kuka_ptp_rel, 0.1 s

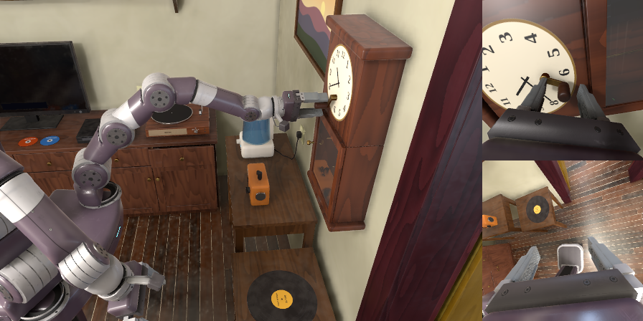R joints 23 -7 6 136 38 37 124, 353 -220 1290, 35 25 -90, 12 -97 -22, 94. L joints 17 38 3 74 -17 -26 82, 748 369 1478, 99 17 -1, -7 39 -92, 60. Torso joints 917. Camera 571 -665 1997, -6 81 -58, 100 6 -1

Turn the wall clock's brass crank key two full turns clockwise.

L: PTP_REL {A1 0.02, A2 0.07, A3 -0.08, A4 -0.12, A5 -0.12, A6 0.17, A7 0.25}
L: GRIP(19.7)
